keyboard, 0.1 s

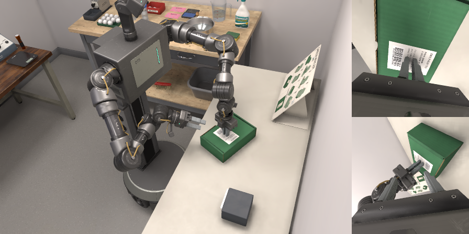R 6 1115 1007, 92 38 -9, -32 87 38, 70. L 133 1208 1021, 2 100 -2, 64 -3 -76, 9. Base. Camera 1292, -8 72 69, 99 11 0

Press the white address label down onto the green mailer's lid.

-
